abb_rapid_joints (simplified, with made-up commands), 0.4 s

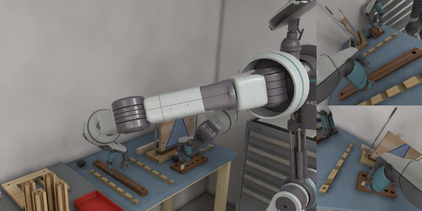R joints 68 21 -102 119 13 -102 114, 474 74 69, 10 1 -100, 97 -24 9, 4, tips 22 41 153, 24 75 154, 9 54 93. L joints 84 55 -105 75 132 -54 -94, 657 360 54, 2 0 -100, 1 100 0, 48, tips 21 -24 154, 30 -92 155, 6 -93 154. Torso joints 556. Base. Camera -468 1262 894, 65 -68 -33, -72 -70 3
T_ROB_R: MoveAbsJ [68.0,21.5,-102.3,118.6,13.4,-102.2,114.3], v10, fine, tool0;
T_ROB_R: g_MoveTo 3.7;
T_ROB_R: Set_thumb [21.7,40.6,152.6];
T_ROB_R: Set_index [23.9,75.0,154.1];
T_ROB_R: Set_middle [8.9,54.4,92.6];
T_ROB_L: MoveAbsJ [84.1,54.7,-105.4,74.5,131.9,-53.6,-94.2], v10, fine, tool0;
T_ROB_L: g_MoveTo 48.1;
T_ROB_L: Set_thumb [20.9,-23.9,153.5];
T_ROB_L: Set_index [30.1,-92.2,154.8];
T_ROB_L: Set_middle [5.7,-92.5,154.2];
Set_torso [555.5];
Set_base [0.0,0.0,0.0];

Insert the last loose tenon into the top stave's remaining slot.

T_ROB_R: MoveAbsJ [67.9,21.5,-102.4,118.3,13.2,-102.0,114.3], v10, fine, tool0;
T_ROB_R: g_MoveTo 7.0;
T_ROB_R: Set_thumb [21.2,38.8,153.0];
T_ROB_R: Set_index [23.6,77.9,154.4];
T_ROB_R: Set_middle [8.8,54.4,93.3];
T_ROB_L: g_MoveTo 47.7;
T_ROB_L: Set_thumb [21.0,-24.2,153.4];
T_ROB_L: Set_index [30.0,-92.4,155.0];
